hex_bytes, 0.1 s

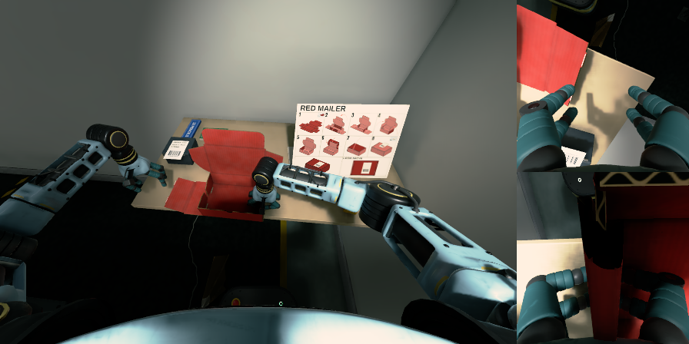R 23 624 320, 0 100 1, -99 0 12, 3, tips 19 -9 108, 19 10 106, -19 11 107, -19 -8 108. L -400 531 363, 3 100 1, -96 3 -29, 70, tips 19 41 127, 19 -46 131, -19 -46 131, -19 43 129. Base. Head 0 52. Camera 617, 0 79 62, 100 0 0

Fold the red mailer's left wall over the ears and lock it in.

800800800800800800FFF80080080080080080080080080080080080080779982A82F7F38DE7288007E37EA80081D7D78008207D78007F27ED800800800800800
